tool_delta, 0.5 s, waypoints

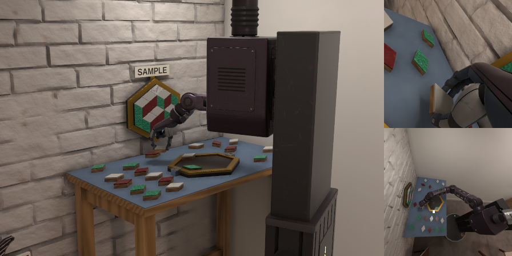R -115 427 1650, -8 100 3, -98 -8 16, 32, tips 13 15 105, 20 60 105, 5 59 105, -8 34 50, -18 34 46. Base. Camera 494, 0 21 98, 100 0 0

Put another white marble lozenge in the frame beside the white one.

R505406499494499515485t501507499i500497499m500496499r500500499l500500500 B500500500
